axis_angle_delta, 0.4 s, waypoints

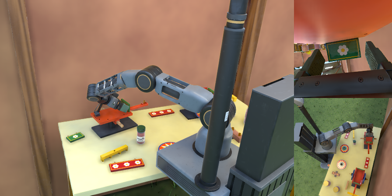R 627 72 883, -1 -81 -59, 100 -2 1, 92. Base. Camera -498 811 1585, 70 -57 -44, -62 -79 4

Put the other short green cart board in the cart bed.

position: -0.9 9.1 4.3; rotation: -0.07 -0.07 0.99 27.2
base: 0.0 0.0 0.0
